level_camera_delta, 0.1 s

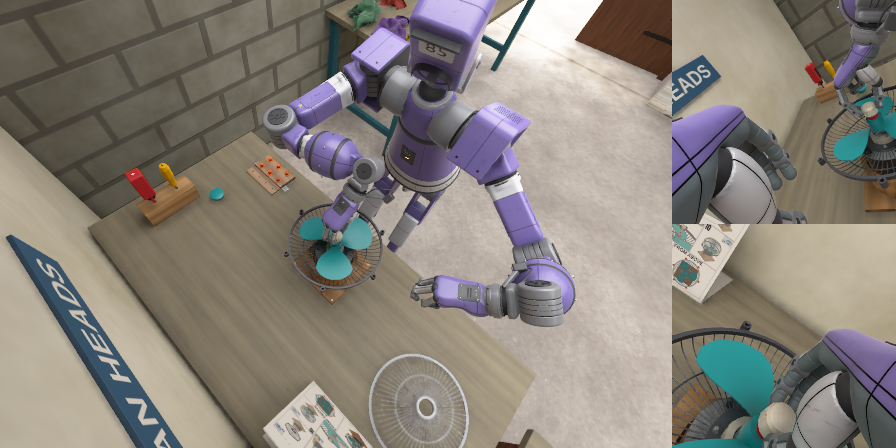R 68 814 441, 0 100 -1, -71 -1 -70, 23, tips 15 27 124, 24 66 125, 7 65 125, -10 43 56. L 260 689 221, -30 95 8, 92 31 -24, 28, tips 15 -25 124, 24 -69 125, 6 -68 125, -10 -40 66. Base. Camera 1040, 7 86 50, 100 -8 0

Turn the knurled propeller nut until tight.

R500500500500499500502t500499500i500502500m500502500r500500500 L500500500500500500501t500500500i499500501m500499500r500500500 B500500500
